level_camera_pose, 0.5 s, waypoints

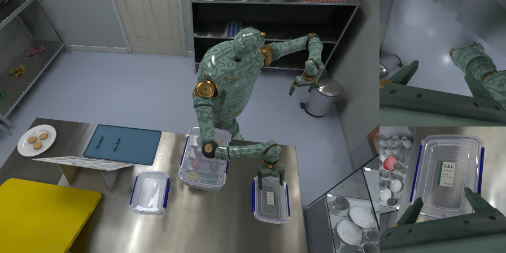R 339 1106 394, 9 86 -51, -98 0 -18, 98. L 612 1027 944, -1 100 0, -99 -1 -14, 110. Base. Camera 1204, -5 82 57, 100 7 0
R585776348509586449402500482098 L653757486499600500401499486110 B500500500

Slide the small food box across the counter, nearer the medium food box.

R572779340509587451402500482098 L653757485499600500401499486110
